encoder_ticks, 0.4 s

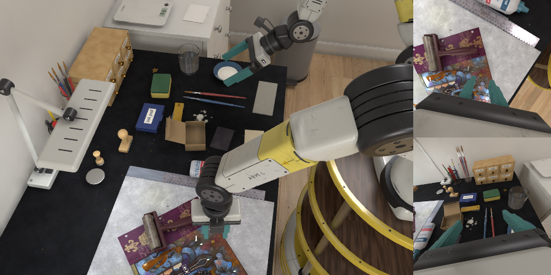R joints 31 29 12 137 -26 -36 -10, 608 -231 153, 77 16 -62, 20 -98 0, 110. L joints 26 36 12 108 -28 36 -72, 559 301 85, 0 0 -100, -98 -21 0, 36. Camera 508 679 993, 11 -59 -80, -98 -18 -1
2398,2377,2186,3610,1754,1644,1931,110,2342,2462,2185,3280,1734,2461,1229,36

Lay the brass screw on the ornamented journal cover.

2398,2377,2186,3610,1754,1644,1931,110,2378,2337,2220,3350,1778,2514,1187,54
